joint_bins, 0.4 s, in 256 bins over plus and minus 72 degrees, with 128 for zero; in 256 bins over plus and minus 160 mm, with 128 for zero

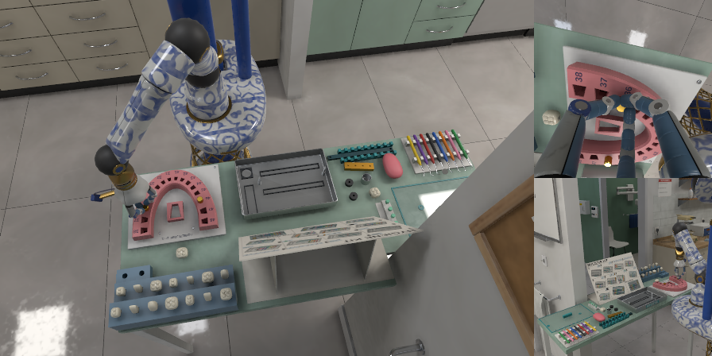R joints -4 33 -49 111 32 50 140, 410 -245 60, 1 -1 -100, -93 36 -1, 7, tips 0 -12 145, 8 -1 143, -4 14 144. Torso joints 541. Base. Camera 934 16 1030, -48 11 -87, 21 98 0

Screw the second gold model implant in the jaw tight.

129 128 127 128 128 128 128 0 128 124 131 136 128 133 124 134 133 128 128 128 128
